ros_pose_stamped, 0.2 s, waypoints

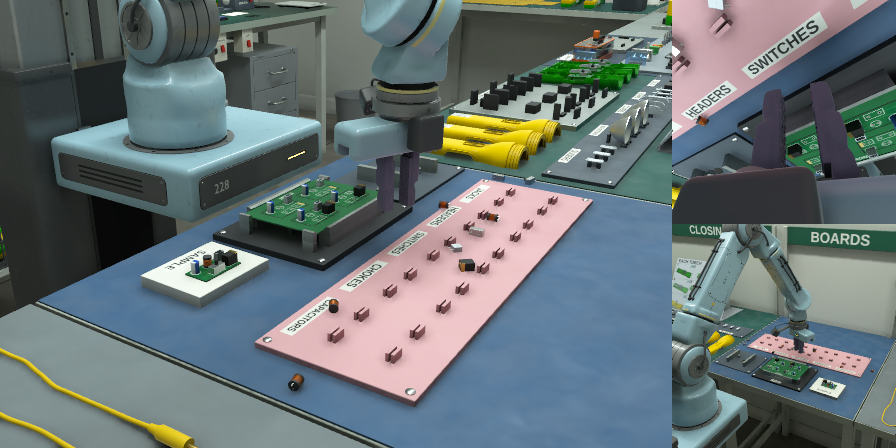R 506 -115 52, 0 0 -100, -41 -91 0, 18. Base. Camera 839 -766 319, -50 78 -38, 84 54 0
pose: {position: {x: 0.5064, y: -0.1151, z: 0.0525}, orientation: {x: 0.978, y: -0.208, z: 0.001, w: 0.002}}
gripper: {position: 0.0177}
base: {forward: 0.0000, left: 0.0000, turn_left: 0.000}

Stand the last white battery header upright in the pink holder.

pose: {position: {x: 0.5755, y: -0.1047, z: 0.0272}, orientation: {x: 0.926, y: -0.377, z: -0.002, w: 0.001}}
gripper: {position: 0.0169}
base: {forward: 0.0000, left: 0.0006, turn_left: 0.000}
